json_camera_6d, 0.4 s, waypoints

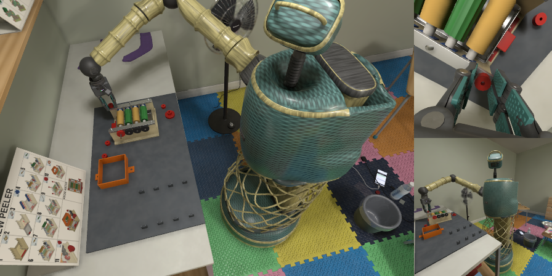R -501 -176 1244, 5 59 81, -87 42 -25, 29. Base. Camera 1012, -4 -59 -81
{"arm": {"position": [-0.501, -0.176, 1.244], "rotation": [0.482, 0.692, -0.537, -0.875, 0.416, -0.250], "gripper": 0.029}, "base": [0.000, 0.000, 0.000]}

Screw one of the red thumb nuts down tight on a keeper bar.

{"arm": {"position": [-0.501, -0.175, 1.244], "rotation": [0.199, 0.786, -0.586, -0.979, 0.187, -0.083], "gripper": 0.000}, "base": [0.000, 0.000, 0.000]}
